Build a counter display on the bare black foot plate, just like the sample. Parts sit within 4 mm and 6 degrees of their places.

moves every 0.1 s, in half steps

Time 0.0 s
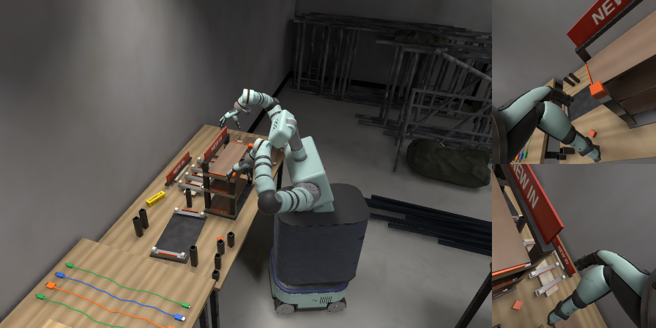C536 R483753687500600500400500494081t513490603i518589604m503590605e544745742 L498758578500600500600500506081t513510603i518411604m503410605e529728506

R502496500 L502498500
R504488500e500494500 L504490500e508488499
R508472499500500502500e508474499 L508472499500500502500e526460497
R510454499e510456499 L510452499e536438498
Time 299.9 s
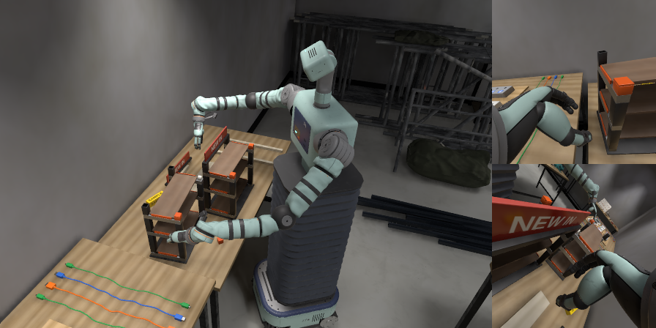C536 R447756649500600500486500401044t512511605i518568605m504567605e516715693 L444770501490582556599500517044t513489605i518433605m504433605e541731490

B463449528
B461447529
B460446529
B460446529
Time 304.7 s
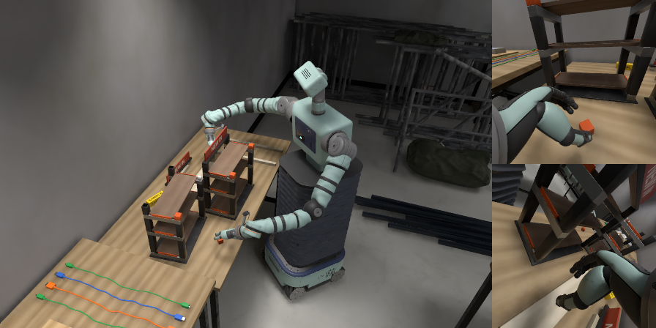C536 R458796686500600500507500400044t512511605i518568605m504567605e512751751 L479816548476574564594500535044t513489605i518433605m504433605e582778550

L475526531515502507500
L491512513
L500504502
L502500500502500500500
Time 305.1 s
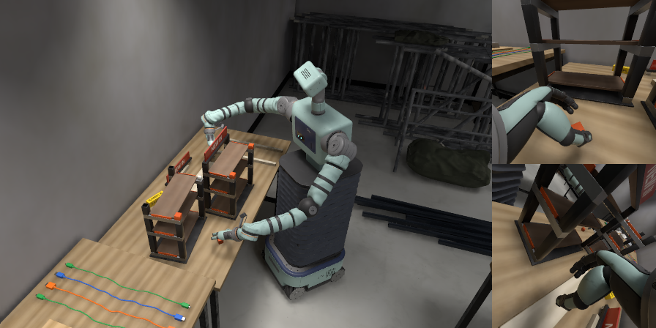C536 R458796686500600500507500400044t512511605i518568605m504567605e512751751 L476819551475570567594500534044t513489605i518433605m504433605e577778554

hold
hold
hold
hold
L504516500500494500500t500497500i500503500m500503500
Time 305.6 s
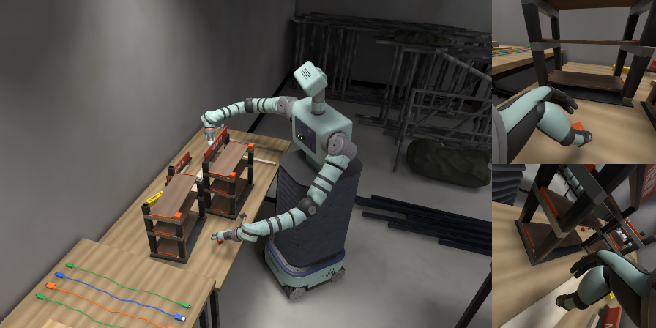C536 R458796686500600500507500400044t512511605i518568605m504567605e512751751 L476819551476570567594500534044t513489605i518433605m504433605e577778554

L504536500500490500500i500502500m500501500
L502540500498490500500t500492499i500505499m500503499
L502536500498492500500t500496500i500504500m500505500
L502522502t500492500i500509500m500510500
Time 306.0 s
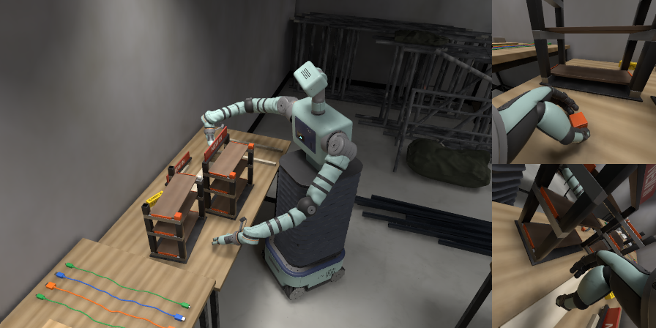C536 R458796686500600500507500400044t512511605i518568605m504567605e512751751 L476827551471570565591500541034t513483604i518437605m504436605e576779557

L502506502500498500500t500490500i500511500m500511500
Lt500490500i500511500m500511500
L504498500t500498500i500501500m500501500
Lt501492497i500503498m500501498
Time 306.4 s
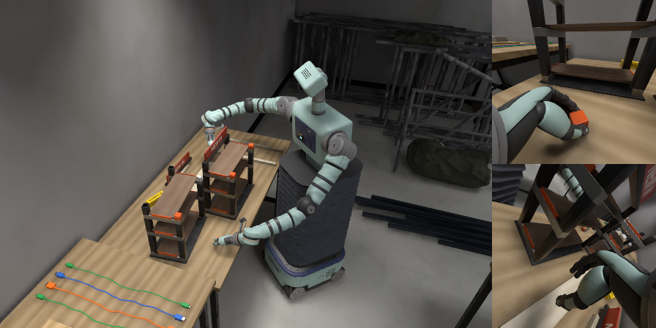C536 R458796686500600500507500400044t512511605i518568605m504567605e512751751 L476828551470570565591500541022t513479605i518445606m504445606e576780557

Lt501485495i500507497m500502498
Lt501487496i500507498
Lt500490497m500504499
Lt500491498
